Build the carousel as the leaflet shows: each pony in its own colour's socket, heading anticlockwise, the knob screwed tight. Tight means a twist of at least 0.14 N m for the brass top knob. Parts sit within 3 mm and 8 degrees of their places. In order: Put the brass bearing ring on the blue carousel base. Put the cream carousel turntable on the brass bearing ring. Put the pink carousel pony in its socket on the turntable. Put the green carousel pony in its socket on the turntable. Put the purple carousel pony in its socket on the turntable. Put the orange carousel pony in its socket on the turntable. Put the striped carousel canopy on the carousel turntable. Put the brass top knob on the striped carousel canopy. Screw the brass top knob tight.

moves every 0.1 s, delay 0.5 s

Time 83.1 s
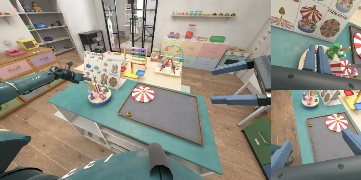C541 R558541304435558549547480586110e635543224 L411603395547564560587475459005e382551288

L504501500501500506500
L504501500501500506500
L505501499501500505500
L505501499501500505500
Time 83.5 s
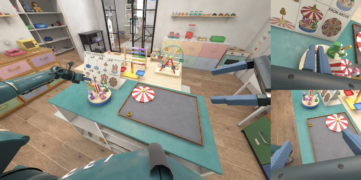C541 R558541304435558549547480586110e635543224 L412603394543566561589480458005e382550288

L505501500501500505500
L505501500501500505500
L505501500501500505500
L505501499501501504500
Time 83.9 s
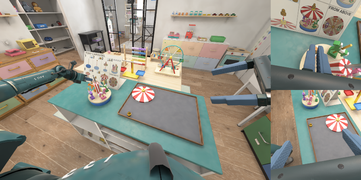C541 R558541304435558549547480586110e635543224 L414603394538569562590488458005e382548288

L503502499
L501503500500500501500
hold
hold
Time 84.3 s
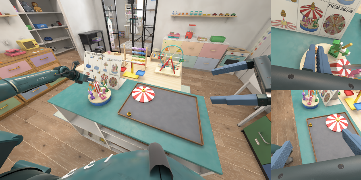C541 R558541304435558549547480586110e635543224 L416604394532571563591496458005e382547288

hold
L500502500
L500502500500500500515
hold
